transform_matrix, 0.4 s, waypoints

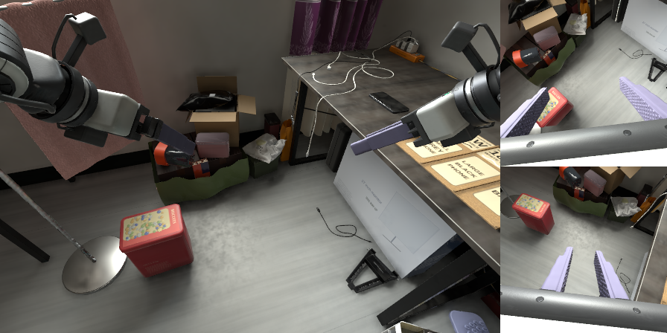R 530 -191 152, 47 40 -79, 64 -77 0, 39. L 493 217 162, 59 -16 -79, -26 -97 0, 128. Base. Head 5 44. Camera 151 7 435, 72 6 -69, 9 -100 0
right matrix: 0.605 0.642 0.470 0.530 0.506 -0.766 0.396 -0.191 0.615 -0.002 -0.789 0.152; gripper: 0.039
left matrix: 0.761 -0.261 0.594 0.493 -0.204 -0.965 -0.163 0.217 0.616 0.003 -0.788 0.162; gripper: 0.128
base: 0.000 0.000 0.000
head: 0.086 0.768

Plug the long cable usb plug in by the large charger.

right matrix: 0.606 0.642 0.469 0.531 0.506 -0.766 0.396 -0.191 0.614 -0.003 -0.789 0.151
left matrix: 0.761 -0.262 0.593 0.493 -0.205 -0.965 -0.163 0.217 0.615 0.003 -0.788 0.161
base: 0.031 0.000 0.000
head: 0.087 0.766
